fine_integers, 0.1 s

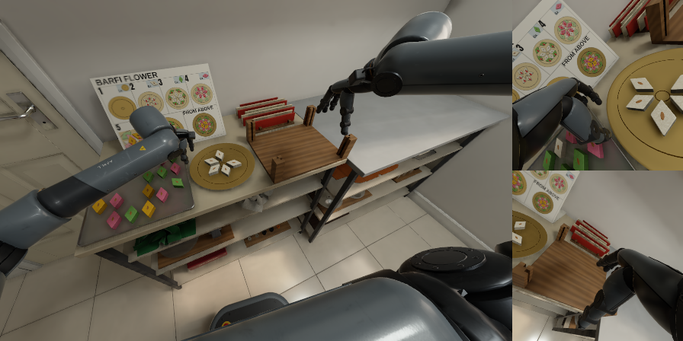R 498 -346 229, 0 0 -100, 100 0 0, 96, tips 17 -13 122, 29 106 123, 6 107 125, -18 107 121. L 649 109 63, 0 1 -100, -99 15 0, 33, tips 17 -13 124, 27 -80 126, 6 -43 74, -13 -40 66. Camera 126 -20 497, 65 -17 -74, -25 -97 0
49786,-34643,22880,-22202,-22208,-10,9600,1684,-1269,12194,2906,10596,12350,560,10699,12461,-1797,10678,12108,64884,10909,6251,-20453,23787,148,3276,1663,-1252,12380,2655,-8008,12562,560,-4347,7431,-1312,-4026,6620

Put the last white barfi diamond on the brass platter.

49781,-34658,22914,-22229,-22197,1,9600,1682,-1266,12195,2905,10593,12350,560,10697,12462,-1797,10676,12109,66235,15620,6235,-18520,25314,144,3308,1661,-1196,12380,2645,-8051,12555,560,-4375,7356,-1334,-4042,6585
